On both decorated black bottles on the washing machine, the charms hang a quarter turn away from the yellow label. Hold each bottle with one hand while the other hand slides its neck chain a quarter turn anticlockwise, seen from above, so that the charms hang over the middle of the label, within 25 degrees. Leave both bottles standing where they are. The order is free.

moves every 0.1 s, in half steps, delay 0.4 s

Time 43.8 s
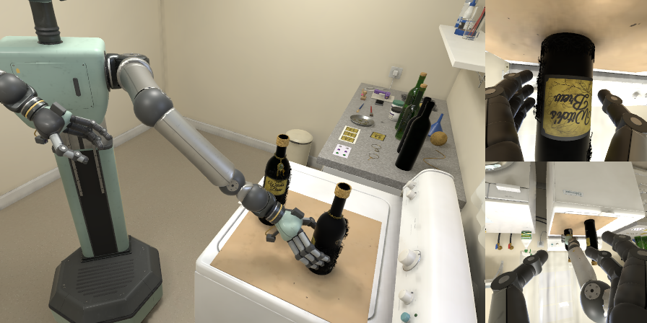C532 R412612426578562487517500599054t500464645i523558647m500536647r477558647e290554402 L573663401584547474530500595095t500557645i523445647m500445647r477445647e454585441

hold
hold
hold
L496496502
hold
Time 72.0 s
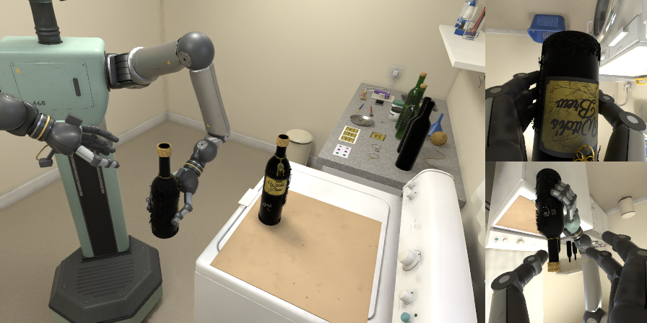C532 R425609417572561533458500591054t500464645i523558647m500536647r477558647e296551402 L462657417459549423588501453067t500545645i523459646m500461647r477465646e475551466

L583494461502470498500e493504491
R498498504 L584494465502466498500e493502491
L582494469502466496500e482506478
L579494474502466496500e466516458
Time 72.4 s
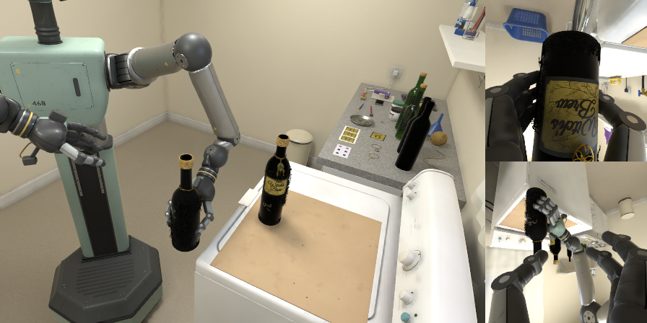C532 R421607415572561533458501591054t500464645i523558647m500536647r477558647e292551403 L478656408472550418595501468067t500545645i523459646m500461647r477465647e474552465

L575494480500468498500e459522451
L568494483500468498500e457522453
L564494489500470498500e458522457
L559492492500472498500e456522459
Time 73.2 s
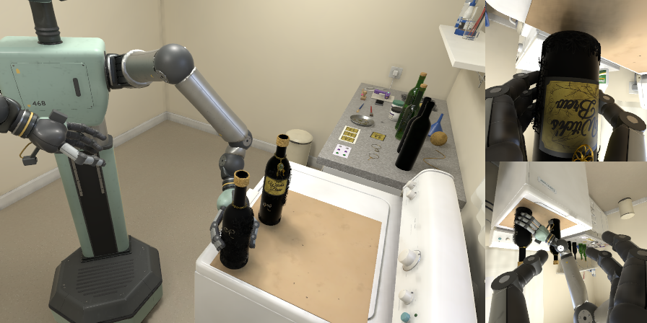C532 R421607415572562533458501591054t500464645i523558647m500536647r477558647e292551403 L514656395513552416599501516067t500546645i523459646m500461647r477465647e461558451

L558494500500468498500e461522474
L562494505500466496500e464520478
L562494507500466498500e470524481
L564492507500464498500e474530481
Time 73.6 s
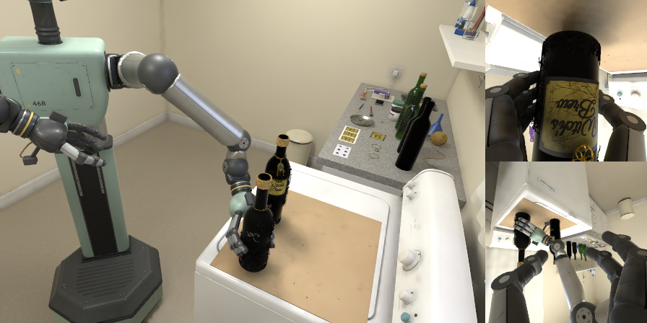C532 R421607415572562533458501591054t500464645i523558647m500536647r477558647e292550403 L527657393531552420593501537067t500546645i523459646m500461647r477465647e452563444

L563492509500464498500e476532483
L561492513500464498500e483530488
L561490513500462498500e499524494
L561492517502462498500e512514501
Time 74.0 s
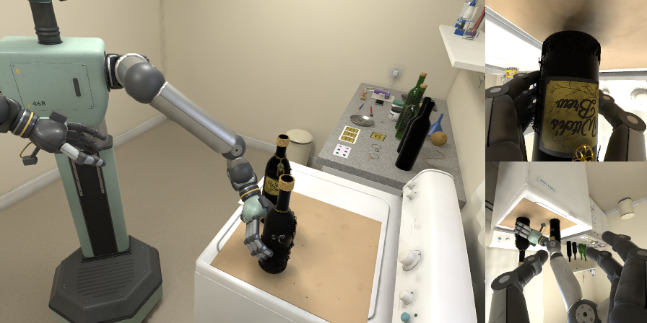C532 R421607415572562533458501591054t500464645i523558647m500536647r477558647e292551403 L540657394547552429583501556067t500546645i523459646m500461647r477465647e447566441

L563492517502464496500
L560492519500464498500
L554494518500466498500
L548494517502470498500
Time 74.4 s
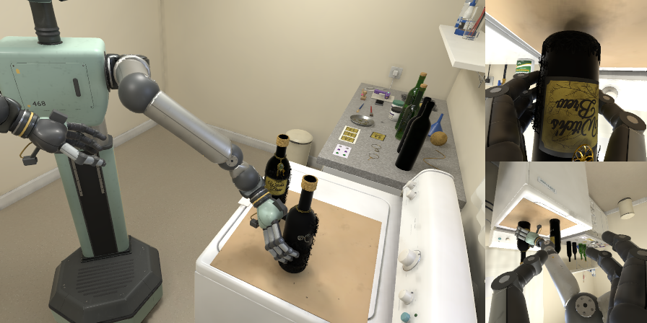C532 R421607415572562533458501591054t500464645i523558647m500536647r477558647e292551403 L556656395566552446563501578067t500546645i523459646m500461647r477465647e445572439

L536498516500476500500
L529500513500480500500
L519506510500486498500
L511510507500490498500
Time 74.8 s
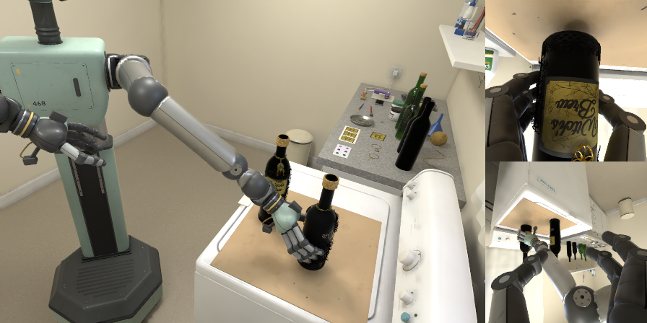C532 R421607415572562533458501591054t500464645i523558647m500536647r477558647e292551403 L567657398577552462544500590067t500546645i523459646m500461647r477465647e449575440

L503514506
L498514504
L496510504
L496506502
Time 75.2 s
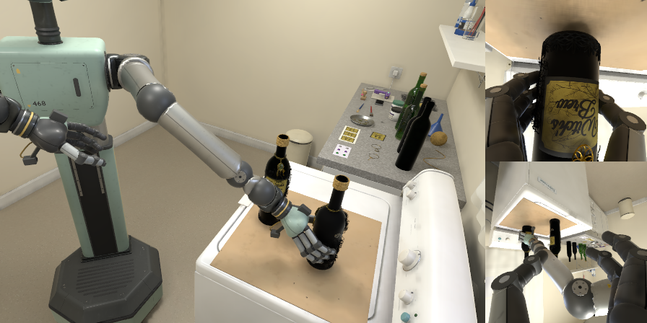C532 R421607415572562533458501591054t500464645i523558647m500536647r477558647e292551403 L574659400582551473531500595067t500546645i523459646m500461647r477465647e453579441

L496502502
L496500502
hold
hold
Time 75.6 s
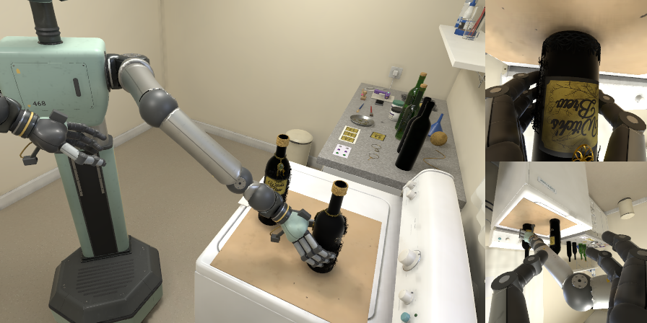C532 R421607415572562533458501591054t500464645i523558647m500536647r477558647e292551403 L575663401582551474530500595067t500546645i523459646m500461647r477465647e454583442

hold
L496498502t500488499i500508499m500508499r500505499
Lt500496500i500503500m500503500r500502500
Lt500501500i500499500m500499500r500499500
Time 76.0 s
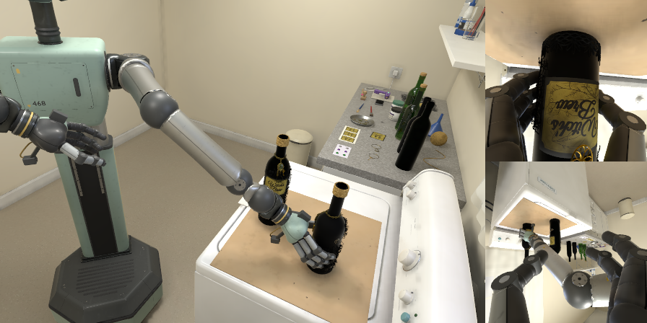C532 R421607415572562533458501591054t500464645i523558647m500536647r477558647e292551403 L575663400582551474530500595067t500546645i523459646m500461647r477465647e455584442

hold
Li500499500m500499500r500499500
Lt500501500i500499500m500499500r500499500
Lt500503500i500497500m500497500r500497500
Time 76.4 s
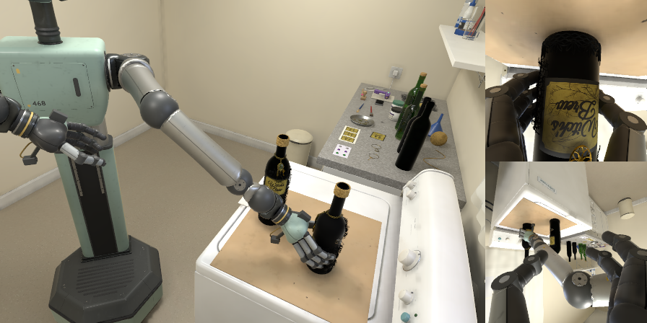C532 R421607415572562533458501591054t500464645i523558647m500536647r477558647e292551403 L575664400582551474530500595069t500547645i523458646m500460647r477465647e455584442

Lt500507500i500493500m500491500r500491500
Lt500510500i500491500m500489500r500485500
Lt500510500i500490501m500488500r500484500
Lt500506500
Lt500502500i500496500
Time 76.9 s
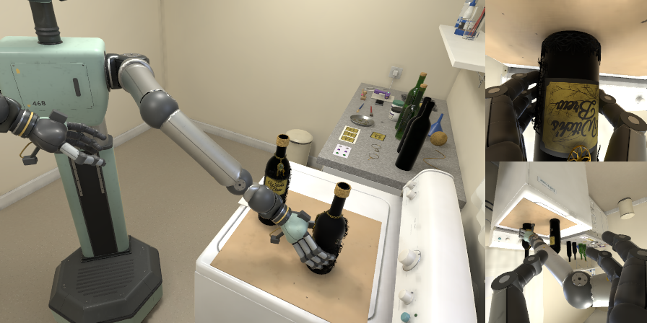C532 R421607415572562533458501591054t500464645i523558647m500536647r477558647e292551403 L574664400582551474530500595072t500549645i523457646m500459647r477463647e455584442

Lt500499500
hold
hold
hold
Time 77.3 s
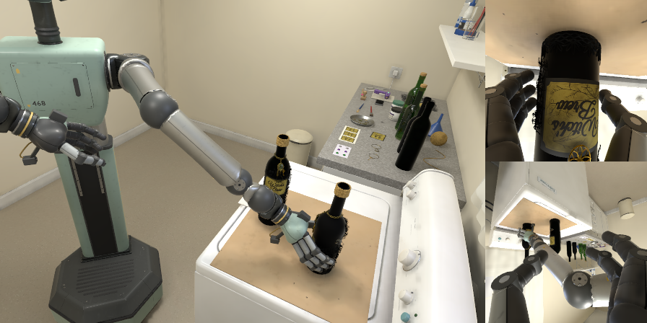C532 R421607415572562533458501591054t500464645i523558647m500536647r477558647e292551403 L574664400582551474530500595095t500558645i523445647m500445647r477446647e455584442

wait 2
L483488506
L466476512
L448462516
L433454521
L421444522
L417438523
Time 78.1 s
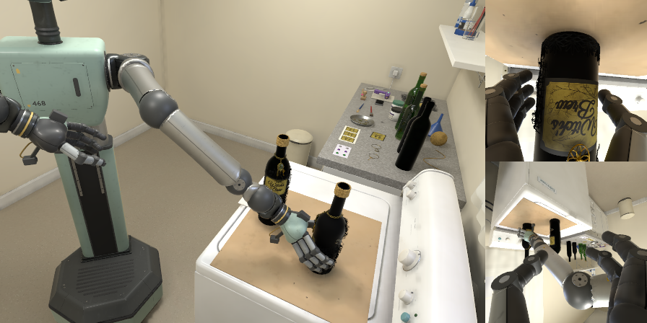C532 R421607415572562533458501591054t500464645i523558647m500536647r477558647e292551403 L572663401582551474530500595095t500557645i523445647m500445647r477445647e452581440

L419440523
L425444522
L442456516
L461468510
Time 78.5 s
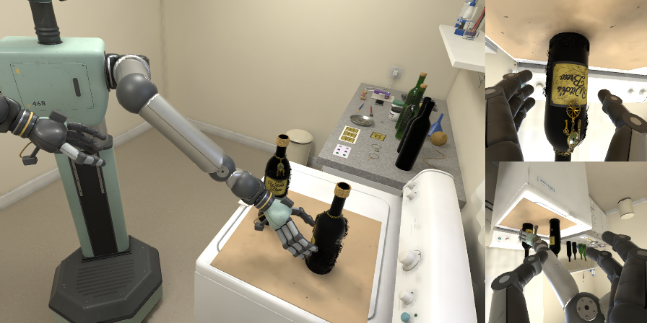C532 R421607415572561533458501591054t500464645i523558647m500536647r477558647e292551403 L560654405582551474531500595095t500557645i523445647m500445647r477445647e441571437

L479484506
hold
hold
hold
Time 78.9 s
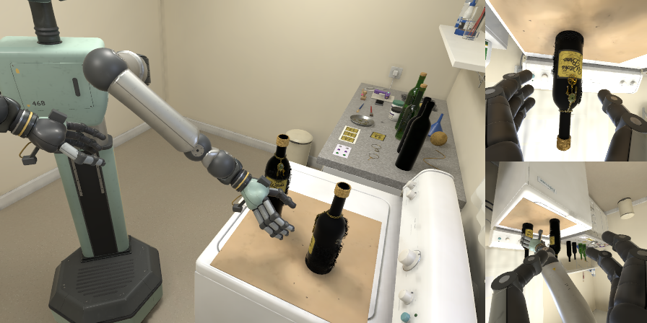C532 R421607415572561533458501591054t500464645i523558647m500536647r477558647e292551403 L544642409582551474531500595095t500557645i523445647m500445647r477445647e425558437

hold
hold
L500498504
hold
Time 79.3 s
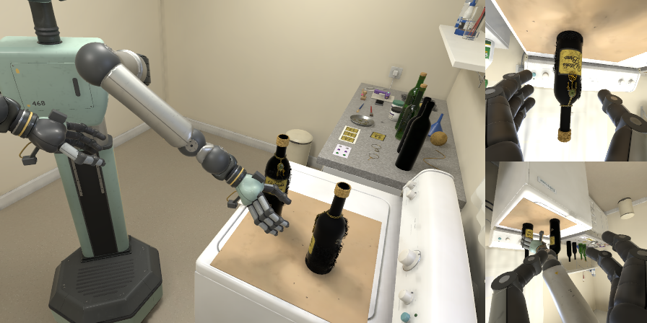C532 R421607415572561533458501591054t500464645i523558647m500536647r477558647e292551403 L542641410582551474530500595095t500557645i523445647m500445647r477445647e422556438

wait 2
L489484489
L475468475
L460448459
L453438451e468460515
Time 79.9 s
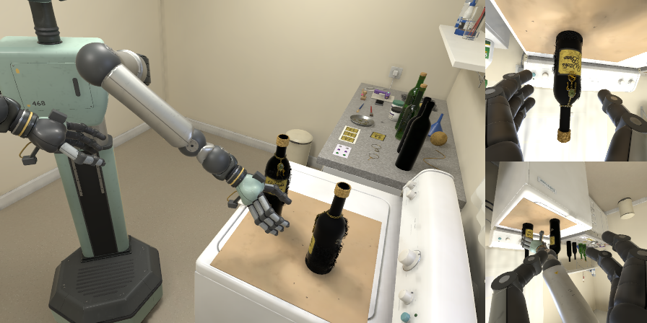C532 R421607415572561533458501591054t500464645i523558647m500536647r477558647e292551403 L542641410582551474530500595095t500557645i523445647m500445647r477445647e423557438

L459444455e484454520
L469458468e496464518
L484478484
hold
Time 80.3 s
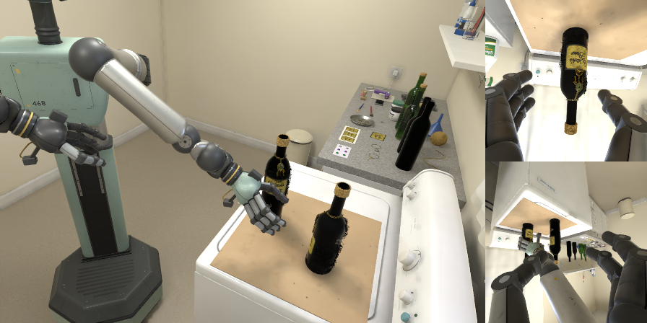C532 R421607415572562533458501591054t500464645i523558647m500536647r477558647e292551403 L537635404582551474530500595095t500557645i523445647m500445647r477445647e417553438

hold
hold
hold
hold
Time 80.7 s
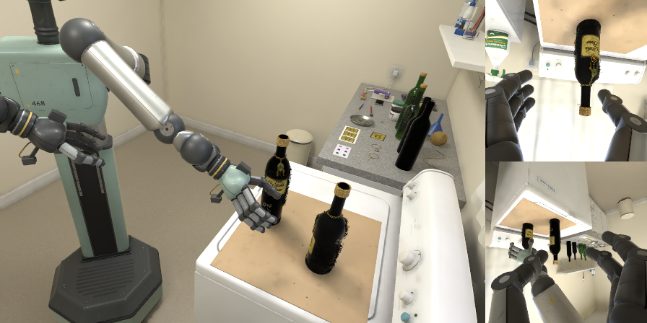C532 R421607415572561533458501591054t500464645i523558647m500536647r477558647e292551403 L530625397582551474530499595095t500557645i523445647m500445647r477445647e414545442

hold
hold
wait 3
L500498504
hold
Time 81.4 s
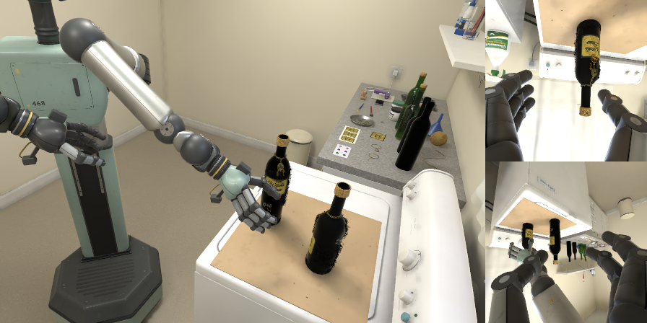C532 R421607415572561533458501591054t500464645i523558647m500536647r477558647e292551403 L530626397582551474530500595095t500557645i523445647m500445647r477445647e414545442

L500498502
hold
hold
hold
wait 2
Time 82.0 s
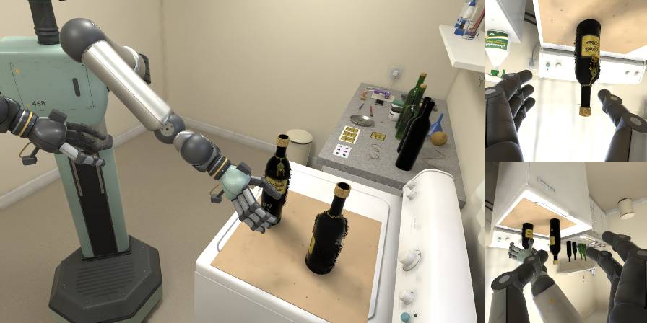C532 R421607415572561533458501591054t500464645i523558647m500536647r477558647e292551403 L531626397582551474530500595095t500557645i523445647m500445647r477445647e414545442

hold
hold
hold
hold
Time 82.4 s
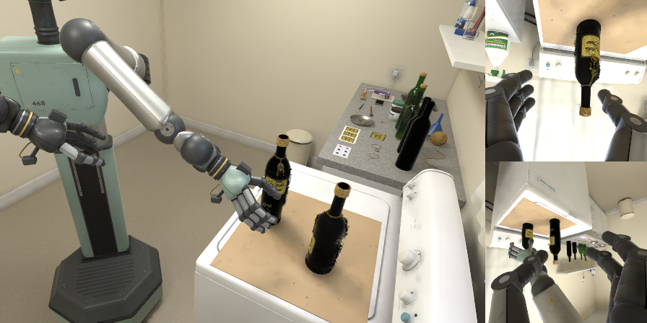C532 R421607415572561533458501591054t500464645i523558647m500536647r477558647e292551403 L531626397582551474530500595095t500557645i523445647m500445647r477445647e414545442

done
